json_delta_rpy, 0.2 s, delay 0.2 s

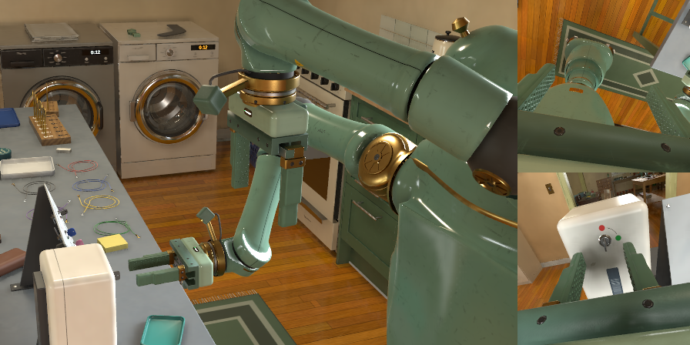R 431 -454 221, 100 -7 -2, -7 -100 0, 46. L 407 -63 523, 0 0 -100, 0 -100 0, 110. Camera 797 630 867, -45 -81 -37, -88 47 5

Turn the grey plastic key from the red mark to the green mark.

{"right": {"position": {"x": 2.0, "y": -0.3, "z": -0.4}, "rotation": {"roll": 0.3, "pitch": -0.3, "yaw": 0.0}}}
